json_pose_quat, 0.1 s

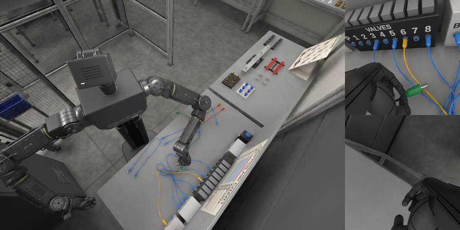R 371 -345 135, 9 93 -35, 28 -36 -89, 10, tips 14 24 91, 14 55 91, 5 37 62, -8 34 55, -18 34 49. L 435 188 103, -4 -44 -90, -58 -72 38, 0, tips 13 -33 91, 16 -45 92, 6 -37 54, -8 -35 48, -18 -35 44. Base. Camera 555 24 1160, -39 25 -89, 49 87 2
{"right": {"position": [0.371, -0.345, 0.135], "rotation": [0.556, -0.817, -0.092, -0.119], "gripper": 0.010, "thumb": [0.014, 0.024, 0.091], "index": [0.014, 0.055, 0.091], "middle": [0.005, 0.037, 0.062], "ring": [-0.008, 0.034, 0.055], "little": [-0.018, 0.034, 0.049]}, "left": {"position": [0.435, 0.188, 0.103], "rotation": [0.222, 0.926, -0.300, 0.048], "gripper": 0.000, "thumb": [0.013, -0.033, 0.091], "index": [0.016, -0.045, 0.092], "middle": [0.006, -0.037, 0.054], "ring": [-0.008, -0.035, 0.048], "little": [-0.018, -0.035, 0.044]}, "base": [0.000, 0.000, 0.000]}

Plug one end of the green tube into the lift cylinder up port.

{"right": {"position": [0.371, -0.344, 0.135], "rotation": [0.555, -0.818, -0.092, -0.119], "thumb": [0.014, 0.024, 0.090], "index": [0.014, 0.056, 0.091]}, "left": {"rotation": [0.223, 0.926, -0.300, 0.049], "thumb": [0.015, -0.037, 0.089], "index": [0.017, -0.040, 0.089], "middle": [0.006, -0.038, 0.054], "ring": [-0.008, -0.036, 0.047]}, "base": [-0.013, -0.029, -0.102]}
